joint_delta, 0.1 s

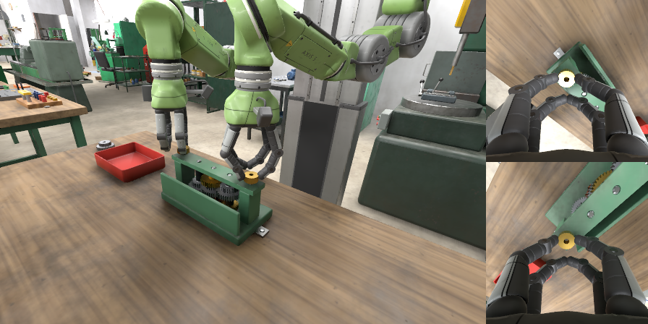R joints -10 0 51 63 118 150 83, 519 -116 965, -1 0 -100, 70 71 -1, 21, tips 19 -19 147, 18 18 146, -18 6 142, -18 -5 142. L joints -16 -11 71 47 128 137 -78, 498 78 966, 0 0 -100, 73 -68 0, 22, tips 18 18 146, 18 -20 146, -18 -5 142, -18 6 142. Torso joints 792. Base. Camera 832 311 1176, -72 -54 -44, -61 79 3

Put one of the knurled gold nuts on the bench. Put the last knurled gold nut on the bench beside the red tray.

R492495534459535457268485t500520492i500472487m500487493r500513493 L497544437533478531756485t500482493i500526489m500512494r500488494 B500500500
